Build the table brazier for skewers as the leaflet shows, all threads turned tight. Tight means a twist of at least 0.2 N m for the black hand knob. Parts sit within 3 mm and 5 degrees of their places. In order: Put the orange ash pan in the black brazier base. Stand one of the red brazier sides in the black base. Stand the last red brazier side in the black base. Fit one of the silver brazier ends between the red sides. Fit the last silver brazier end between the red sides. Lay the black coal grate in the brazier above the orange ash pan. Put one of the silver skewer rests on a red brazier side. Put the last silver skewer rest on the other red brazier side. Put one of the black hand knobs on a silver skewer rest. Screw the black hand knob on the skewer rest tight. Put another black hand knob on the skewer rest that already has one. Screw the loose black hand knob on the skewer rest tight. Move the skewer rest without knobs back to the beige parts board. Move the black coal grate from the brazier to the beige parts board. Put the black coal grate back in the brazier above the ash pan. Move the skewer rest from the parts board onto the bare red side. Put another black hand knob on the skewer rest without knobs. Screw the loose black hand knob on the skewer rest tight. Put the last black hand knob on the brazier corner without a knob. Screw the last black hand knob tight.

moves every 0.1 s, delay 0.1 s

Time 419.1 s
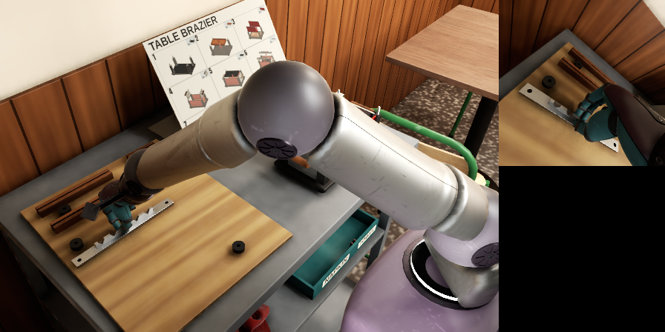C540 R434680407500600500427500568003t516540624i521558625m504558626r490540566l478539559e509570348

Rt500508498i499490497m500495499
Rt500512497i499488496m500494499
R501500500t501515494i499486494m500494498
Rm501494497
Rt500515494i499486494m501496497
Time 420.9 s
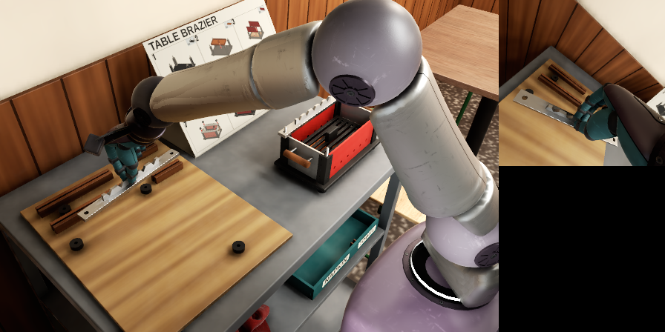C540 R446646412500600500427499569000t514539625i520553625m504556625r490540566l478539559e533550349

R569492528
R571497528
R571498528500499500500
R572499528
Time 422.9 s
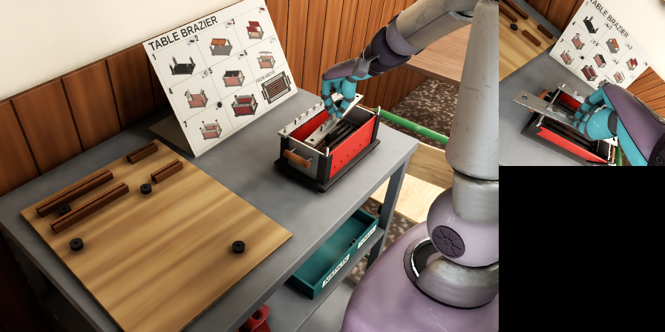C540 R550643457500600500426500567000t514539625i520553625m504556625r490540566l478539559e568539371

R527503510
R517509506
R509513503
R504512501
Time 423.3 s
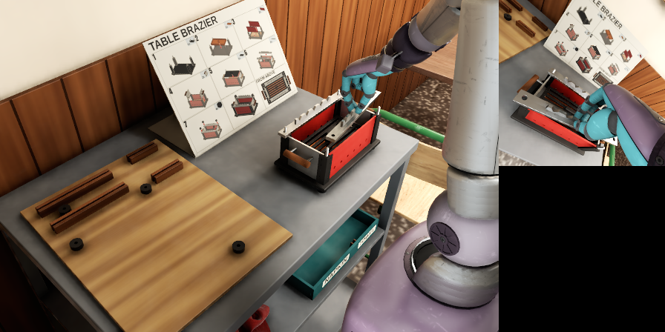C540 R558644461500600500426500567000t514539625i520553625m504556625r490540566l478539559e566540376

R502508500501500500500
hold
hold
hold
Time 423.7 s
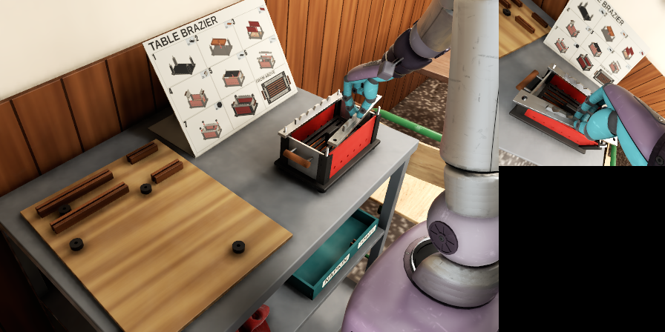C540 R558647461500600501426500567000t514539625i520553625m504556625r490540566l478539559e566540378

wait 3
R500499499
hold
hold
R500501499500503499500
R499502499500507499500
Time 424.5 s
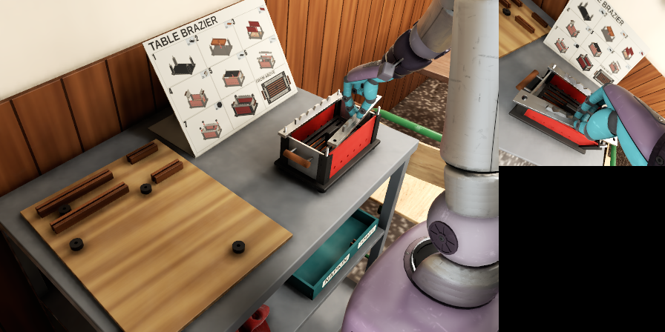C540 R558647461500600501426500568000t514539625i520553625m504556625r490540566l478539559e566540378

R499503499500510498500
R498503499500510498500
R499502499500508498500
hold
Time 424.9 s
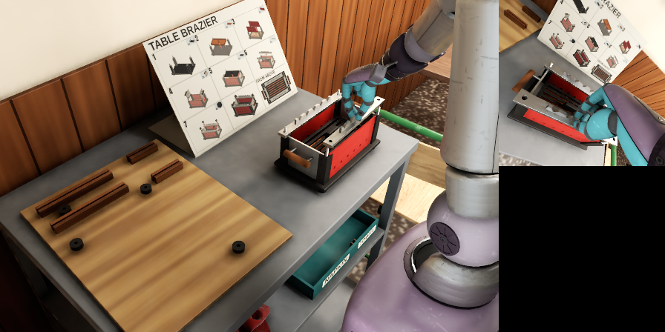C540 R558648461503600500433501575000t514539625i520553625m504556625r490540566l478539559e566540376

R500499499500502499500
hold
hold
hold
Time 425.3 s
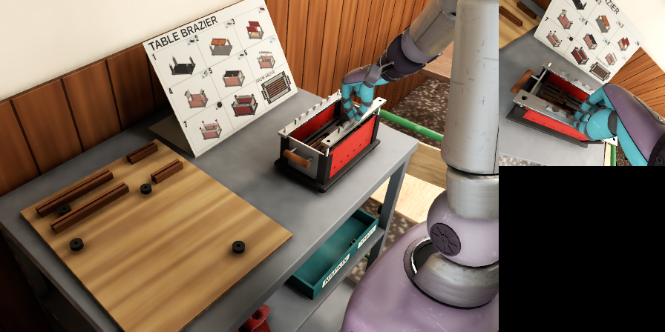C540 R558648461503600500435502576000t514539625i520553625m504556625r490540566l478539559e566540375

R501502500
R501504500499500499500
R501506500
R501507500
R501507499
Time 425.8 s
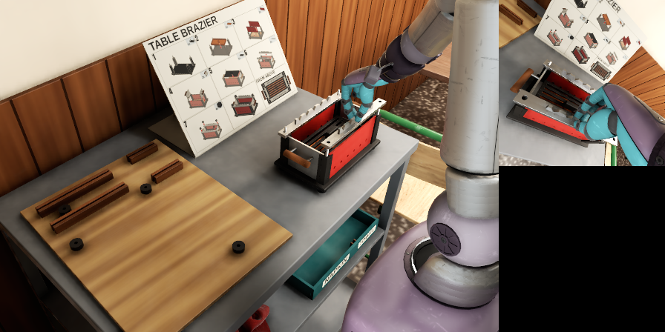C540 R558649461504600500435503576000t514539625i520553625m504556625r490540566l478539559e565540376

R501507499
R501505499
hold
hold
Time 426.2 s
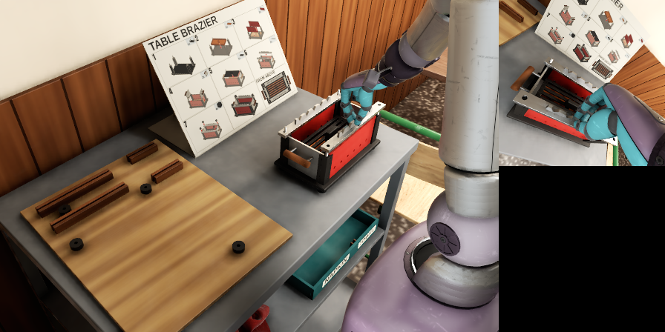C540 R558652461504600499435503576000t514539625i520553625m504556625r490540566l478539559e565541378

hold
hold
R501505500501501500500
R501511500
R501514500
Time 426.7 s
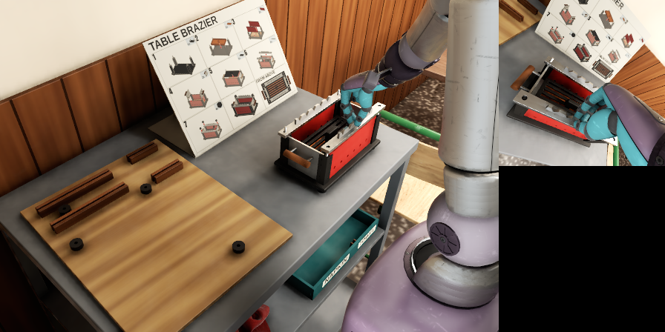C540 R558653461504600500435503576000t514539625i520553625m504556625r490540566l478539559e564541379

R500513500
hold
hold
hold
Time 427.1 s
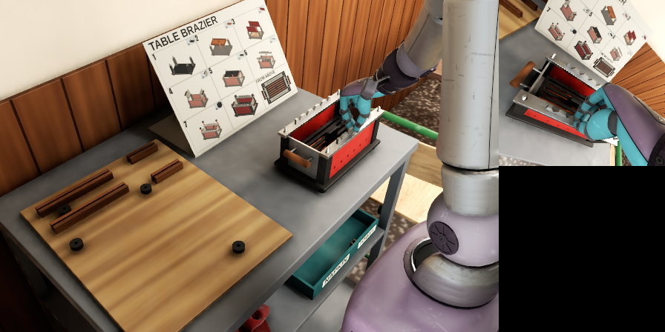C540 R558657461504600500435503576000t514539625i520553624m504556625r490540566l478539559e564542382

hold
R501501499t500504499i500497499m499500500
Rt500501500i500499500m499500500
Rt500499500i500501500m500501500
Rt500497500i500503500m500503500
Rt500495500i499505500m500505500
Rt501483499i500516500m501516500
